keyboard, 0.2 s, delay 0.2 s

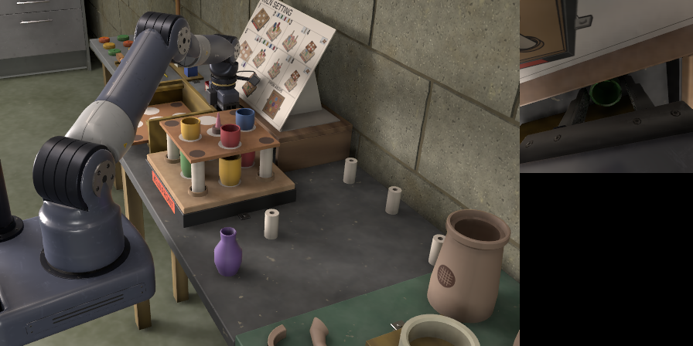R -78 726 1543, 0 100 0, 41 0 -91, 57. Base. Camera 760, 1 49 87, 100 -3 0

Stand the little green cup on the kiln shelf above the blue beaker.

> x19
